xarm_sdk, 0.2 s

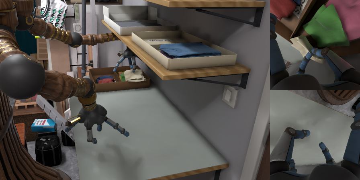R 439 -261 870, 15 22 -96, 36 90 27, 54, tips 0 -37 179, 146 0 157, 0 37 179, -146 0 157. L 774 497 899, 3 -43 -90, -6 90 -43, 0, tips 0 -4 174, 140 0 161, 1 -24 175, -139 0 161. Camera 379 -1275 1552, 21 89 -41, 98 -22 3
right.set_servo_cartesian([439.2, -260.9, 869.7, 164.6, 3.4, 157.5])
right.set_gripper_position(235)
right.move_thumb(0.0, -37.0, 178.9)
right.move_index(146.1, -0.1, 157.4)
right.move_middle(0.0, 36.7, 179.1)
right.move_ring(-146.1, 0.0, 157.3)
left.set_servo_cartesian([774.0, 497.0, 898.9, -154.6, 0.0, -176.0])
left.set_gripper_position(0)
left.move_thumb(0.0, -4.0, 174.0)
left.move_index(140.0, 0.1, 160.8)
left.move_middle(0.7, -23.5, 174.7)
left.move_ring(-139.3, -0.1, 160.9)

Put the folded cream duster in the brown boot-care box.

right.set_servo_cartesian([439.2, -261.0, 869.7, 164.5, 3.4, 157.5])
right.set_gripper_position(236)
right.move_thumb(0.0, -37.1, 179.0)
right.move_index(146.5, -0.1, 157.4)
right.move_middle(0.0, 37.2, 179.1)
right.move_ring(-146.3, 0.0, 157.2)
left.set_servo_cartesian([772.7, 517.1, 896.5, -155.5, 0.0, -176.0])
left.move_thumb(0.0, -23.8, 158.0)
left.move_index(140.3, 0.1, 160.5)
left.move_middle(0.3, 7.7, 153.9)
left.move_ring(-138.5, -0.1, 161.2)
